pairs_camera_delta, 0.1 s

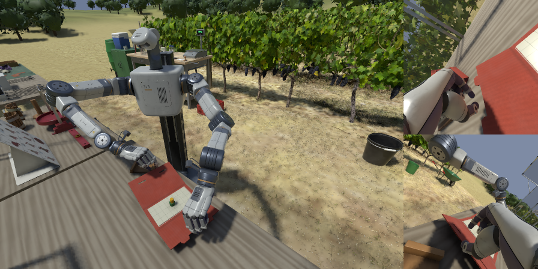R -220 143 810, 52 79 33, 81 -34 -48, 16, tips 15 25 124, 15 69 125, 7 44 74, -10 40 66, -21 39 60. L -7 295 575, 20 95 25, 67 -32 67, 2, tips 16 -34 123, 16 -58 124, 6 -44 73, -10 -40 65, -21 -39 59. Base. Camera 612, -5 -85 -53

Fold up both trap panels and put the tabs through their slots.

R: position x=+7 y=-1 z=+5 rotation rx=+0.1 ry=+0.0 rz=-0.1 grip=-1 thumb thumb_x=+0 thumb_y=+0 thumb_z=+0 index index_x=+0 index_y=+0 index_z=+0 middle middle_x=+0 middle_y=+0 middle_z=+0 ring ring_x=+0 ring_y=+0 ring_z=+0 little little_x=+0 little_y=+0 little_z=-1 | L: position x=+0 y=+17 z=+0 rotation rx=-0.7 ry=+0.7 rz=+1.8 grip=+4 thumb thumb_x=-1 thumb_y=+3 thumb_z=+1 index index_x=-1 index_y=-5 index_z=+1 middle middle_x=+0 middle_y=+0 middle_z=+1 ring ring_x=+0 ring_y=+0 ring_z=+1 little little_x=+0 little_y=+0 little_z=+1 | base forward=+0 left=+0 turn_left=+0.0
